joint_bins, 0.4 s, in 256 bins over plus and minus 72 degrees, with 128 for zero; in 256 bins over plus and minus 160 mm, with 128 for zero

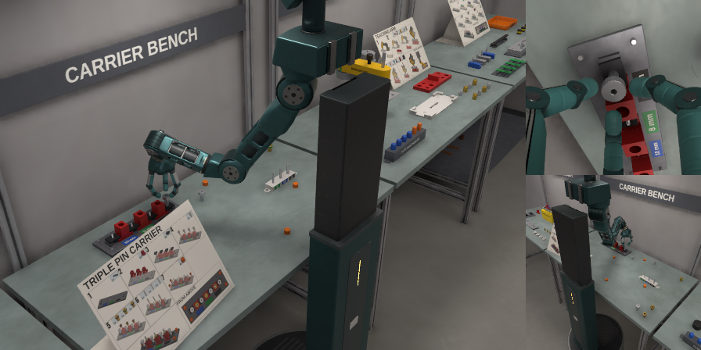R joints -29 28 82 -38 -95 -116, 525 169 88, -1 0 -100, -71 70 1, 35, tips 0 -26 152, 23 13 152, -21 12 152. Torso joints 791. Base. Camera -856 1192 1174, 57 -64 -52, -75 -66 -1

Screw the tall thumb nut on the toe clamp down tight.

137 117 146 171 159 50 56 128 129 128 127 127 128 128 128 128 128 128 128 128
